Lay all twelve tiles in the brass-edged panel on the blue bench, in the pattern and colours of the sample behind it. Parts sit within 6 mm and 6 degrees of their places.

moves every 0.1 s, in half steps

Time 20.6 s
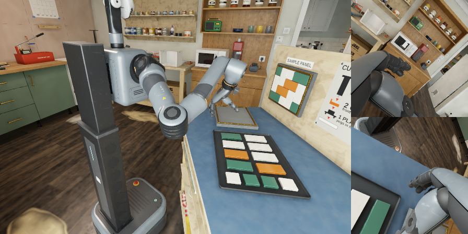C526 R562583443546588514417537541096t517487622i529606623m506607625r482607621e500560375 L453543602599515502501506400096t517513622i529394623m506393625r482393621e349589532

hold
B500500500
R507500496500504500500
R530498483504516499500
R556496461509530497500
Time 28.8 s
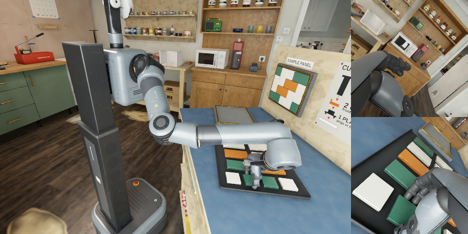C526 R573618372501600500511500599049t516509624i526573625m506576625r487540567e493569377 L452543602599515502501505400096t517513622i529394623m506393625r482393621e349589532

Rt501511499i500495499m500496499r500500497
Rt501514499i499492499m500494499
Rr500500497
R500508497t501513499i499490499m500494499r500500497
R500486497r500500497
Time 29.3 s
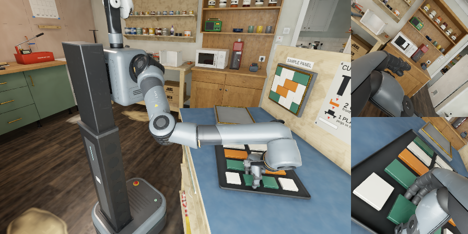C526 R573618372500600500511500599046t517511623i526574625m506574624r487540563e493569377 L452543602599515502501506400096t517513622i529394623m506393625r482393621e349589532

R500454500499500499500
R501410513493500490500i499491498r500500497e477476481
R500378530488498481500
R502370561483498470500
R509382588480498458500t501514499r500501498
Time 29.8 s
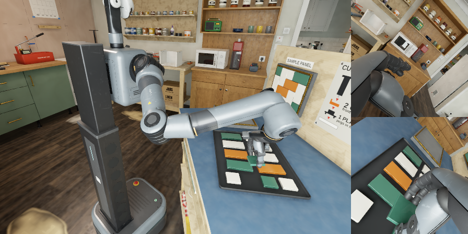C526 R575593378514599491511507599046t516511623i526573625m506573624r487540559e486564373 L453543601599515502501506400096t517513622i529394623m506393625r482393621e349589532

R515416607484496454500
R518454615493496457500
R523480618504498469500r500501499
R525494617512500483500
R526500615516500493500
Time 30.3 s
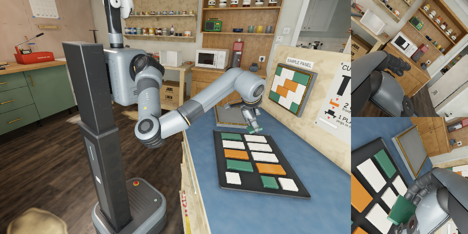C526 R581581409545589487512508599046t516511623i526573625m506573624r487542557e483572377 L453543601599515502501506400096t517513622i529394623m506393625r482393621e349589532

R526500615517498495500
R526500615519498496500
R525500614519500496500
R526498615519502496500
R526500615517502498500
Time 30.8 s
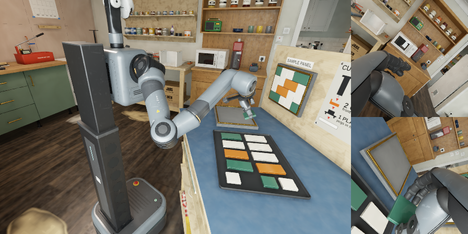C526 R589581441548588501513492599046t516511623i526573625m506573624r487542557e494577383 L453543601599515502501506400096t517513622i529394623m506393625r482393621e349589532

R526500615516500499500
R528500614517500501500
R529500616517500501500
R528500614516500499500
R528500614516500499500
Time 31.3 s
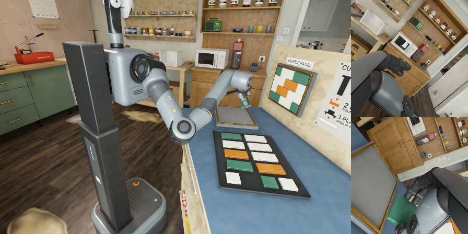C526 R597580473548587514513477597046t516511623i526573625m506573624r487542557e510579393 L453543601599515502501506400096t517513622i529394623m506393625r482393621e349589532

R529502616516500502500
R529502616516500502500
R530500614513500502500
R532502616508498509500
R532504616502494517500e565486595
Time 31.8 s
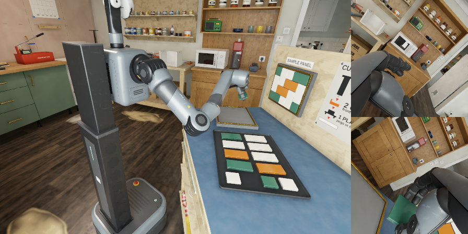C526 R605581505544586524514467593046t516511623i526573625m506573624r487542557e526580412 L453543601599515502501506400096t517513622i529394623m506393625r482393621e349589532

R533506614493492528500e573468610
R533508606486490538500e575446618
R530506587479490542500e566432620
R522506564477492540500
R513504540481496532500
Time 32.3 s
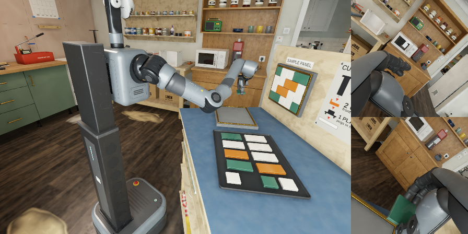C526 R612583531511598514514485598046t516511623i526573625m506573624r487542557e544566443 L453543602599515502501506400096t517513622i529394623m506393625r482393621e349589532

R506502519485498522500
hold
hold
R500500497500500500500
hold
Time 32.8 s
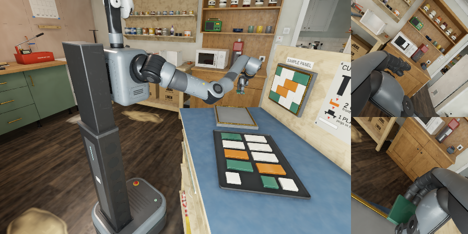C526 R612584533501600507514493599046t516511623i526573625m506573624r487542557e546560450 L453543601599515502501506400096t517513622i529394623m506393625r482393621e349589532

hold
hold
R500508500e500508500 L500508500e500508500
R500522500e500522500 L500522500e500524500
R500538500e500536500 L500538500e499536499
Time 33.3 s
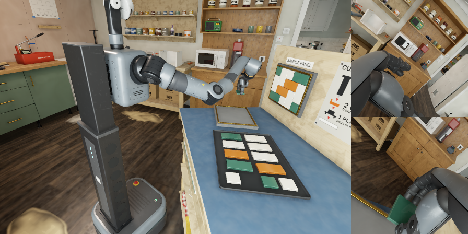C526 R612586533501600507514493599046t516511623i526573625m506573624r487542557e546562450 L453545601599515502501506400096t517513622i529394623m506393625r482393621e349591532

R500548500e499544499 L500548500e497542494
R500550500e499546499 L500550500e499542493
R500542500e500542500 L500544500e500542497
R500540500e500540500 L499542499e500540500
R500538500e500540500 L499538499e499540501
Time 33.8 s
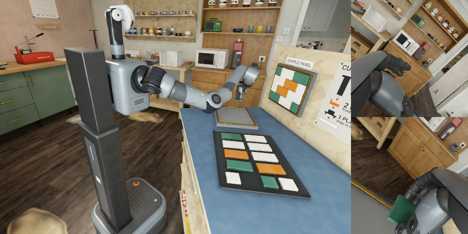C526 R612599533501600507514493599046t516511623i526573625m506573624r487542557e546574450 L453558601599515502501506400096t517513622i529394623m506393625r482393621e348602530

R500538500e500540500 L500538500e500540503
R500540500e500542500 L500540500e501542501
R500540500e500542500 L500540500e501542501
R500530500e501538501 L500532500e501540507
R500514500e501524501 L500518500e503528509
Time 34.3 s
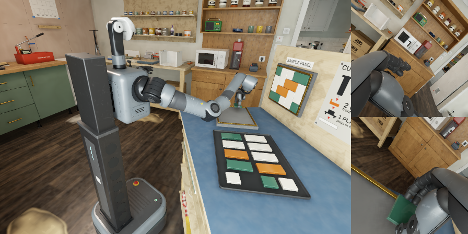C526 R612609533501600507514493599046t516511623i526573625m506573624r487542557e546585450 L453568601599515502501506400096t517513622i529394623m506393625r482393621e348614531

hold
hold
R499502499
hold
hold
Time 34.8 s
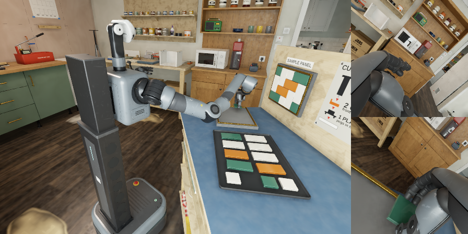C526 R612610533501600507514493599046t516511623i526573625m506573624r487542557e546586450 L453569601599515502501506400096t517513622i529394623m506393625r482393621e349615532

R506500500
R513500499
R521500499
R530502500
R530502500
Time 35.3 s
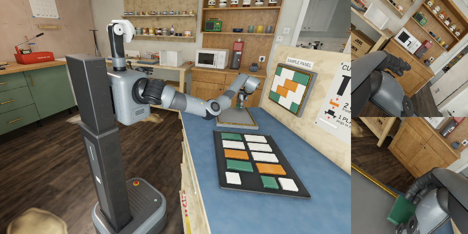C526 R617610533501600507514493599046t516511623i526573625m506573624r487542557e547583454 L453569601599515502501506400096t517513622i529394623m506393625r482393621e349615532

R527502499
R520504501
R511510500
R504514499499502499500
R501514499
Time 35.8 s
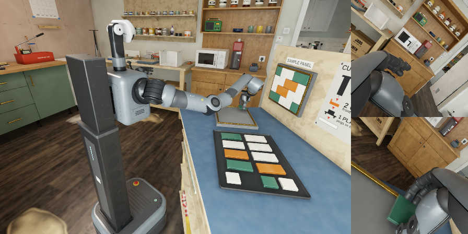C526 R621612533501600507514493599046t516511623i526573625m506573624r487542557e547580458 L453569601599515502501506400096t517513622i529394623m506393625r482393621e349615532

R501510499
R504508499
R506504500
Rt501513499r500501500
Rt501506500i500496500m500498500
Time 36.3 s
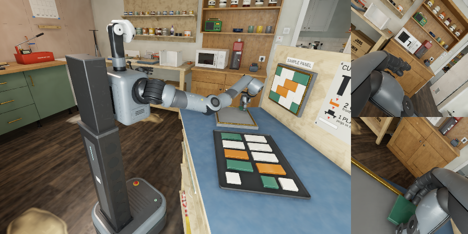C526 R622614533501600507515493599046t516510623i526573625m506574625r486543557e547580458 L453569601599515502501506400096t517513622i529394623m506393625r482393621e349615532

Rt501500500i500501500m500501500r500499500
Rt500499500i500501500r500499500
Rt500499500i500502500m500502500
Rt500498500i500502500m500502500
Rt500497500i500504500m500504500
Rt500497500i501510500m500508500r500499504
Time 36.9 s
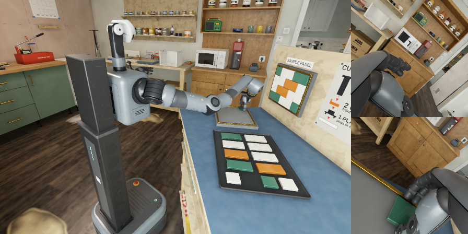C526 R622614533501600506515493599052t516507624i526576625m506577625r487542557e547580458 L453569601599515502501506400096t517513622i529394623m506393625r482393621e349615532

Rt501500500r500498506
Rt500503500i500505500r500499507
R500500500m500502500r500500506
R500500503r500500504
R501500504t500501500
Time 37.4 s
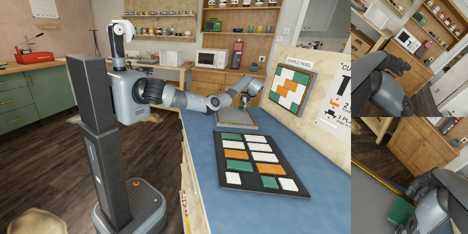C526 R622614533501600506515493599059t516509624i527584625m506584625r487540566e547580459 L453569601599515502501506400096t517513622i529394623m506393625r482393621e349615532

R500500506
R500500508
hold
R501500504
Rt500501500
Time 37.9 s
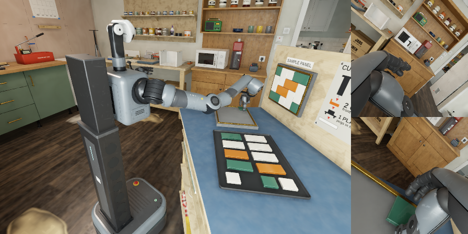C526 R623614534501600506515493599059t516508624i527584625m506584625r487540566e547579460 L453569601599515502501506400096t517513622i529394623m506393625r482393621e349615532

Rt500502500
hold
hold
R500496497t501503500
R499486493501500499500
R498462483502500487500
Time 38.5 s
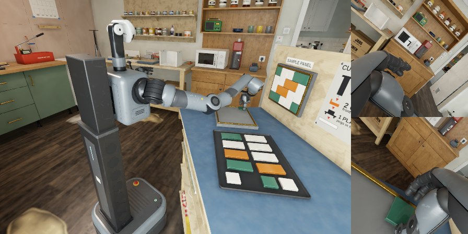C526 R622612534503600507515493599057t517511624i527584625m506584625r487540566e547579459 L453569601599515502501506400096t517513622i529394623m506393625r482393621e349615532

R495444472502502476500t499500500
R495442447501504460500t500499500 L499498499
R492452428502506449500
R493468411499506449500t500499500
R495482398494504453500
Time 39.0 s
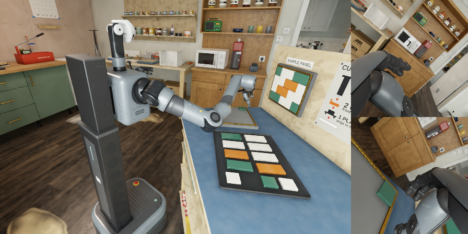C526 R622599515543590506515487598057t517510624i527584625m506584625r487540566e544590433 L453569601599515502501506400096t517513622i529394623m506393625r482393621e349615532

R496492391490502469500
R496500388488500487500
R495502384487500498500
R492502381486500502500
R490502381486498505500
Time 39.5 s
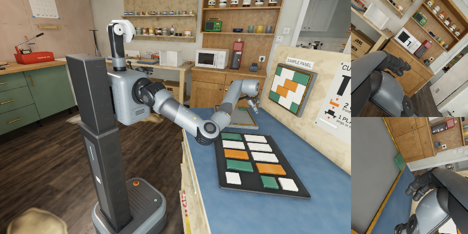C526 R620598484551586496513496599057t517510624i527584625m506584625r487540566e535590409 L453569601599515502501506400096t517513622i529394623m506393625r482393621e349615532

R485502379486498505500
R481502378484500507500
R477502376484500507500
R473508375488500514500
R470518375492502524500
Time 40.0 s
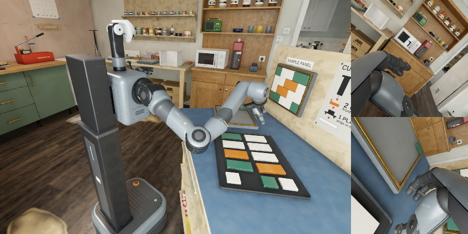C526 R614599453546588487512508599057t517510624i527584625m506584625r487540566e524590393 L453569601599515502501506400096t517513622i529394623m506393625r482393621e349615532

R473528380499504537500
R474536387507504546500
R480540406514502547500
R487542427518502543500
R491534456516502534500
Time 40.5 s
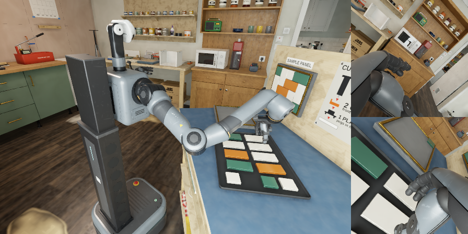C526 R606609425508600496512503599057t517510624i527584625m506584625r487540566e521590390 L453569601599515502501506400096t517513622i529394623m506393625r482393621e349615532

R496522479512500524500
R499510493507500513500
hold
hold
R500500500500500500500
R500502500
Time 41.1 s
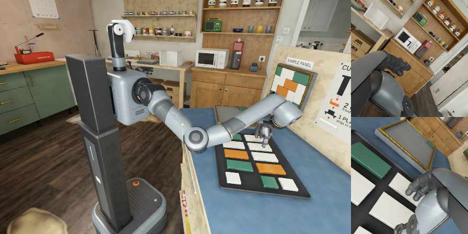C526 R605611424500600501512499599057t517510624i527584625m506584625r487540566e523589391 L453569601599515502501506400096t517513622i529394623m506393625r482393621e349615532

R499510499
R500518497
R500522497
R499524499
R499524499
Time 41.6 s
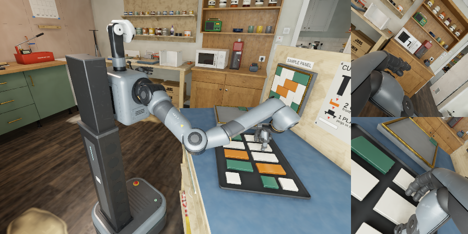C526 R605617424500600501512499599057t517510624i527584625m506584625r487540566e522591392 L453569601599515502501506400096t517513622i529394623m506393625r482393621e349615532

R500520500t500502500m500498500
R500514500t500505500i500497500m500495500
R500510500m500495500
Rt500505500i500496500m500495500
R501510501t500505500i500495500m500495500
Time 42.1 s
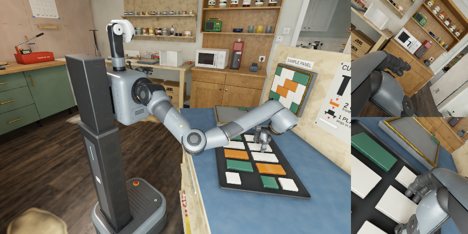C526 R605618424500600500512500599052t516511623i527581625m506578625r487540566e521592392 L452569601599515502501506400096t517513622i529394623m506393625r482393621e349615532

Rm500495500
Rt500501500i500495499m500495500
Ri499494499m500500499
Ri499495500m500501500
R501510499i500496500m500501500
Rt501506500i500499500m500497500
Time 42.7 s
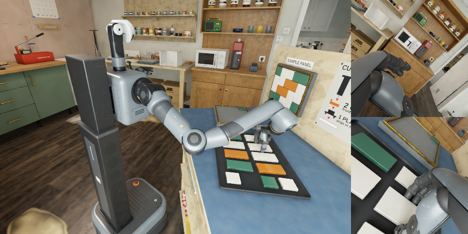C526 R605618424500600500512500599049t516509623i526575625m506576625r487540566e521592392 L452569601599515502501506400096t517513622i529394623m506393625r482393621e349615532

Rt501511500i500498500m500495499r500500498
Rt501515499i500496499m500493498r500500497
Rt501514499i500495499m500495499
Rt501515499i500494499m500494499r500500497
Rr500500497
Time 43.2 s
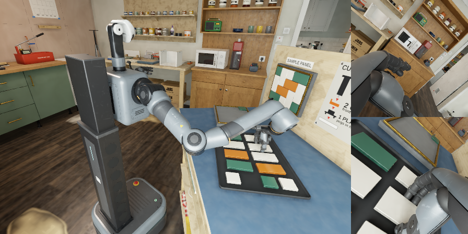C526 R605618424500600500512500599046t517511623i526574624m506574625r487540562e521592392 L453569601599515502501506400096t517513622i529394623m506393625r482393621e349615532

hold
Rr500500497
hold
hold
R500496500r500501498
R501480501501502499500
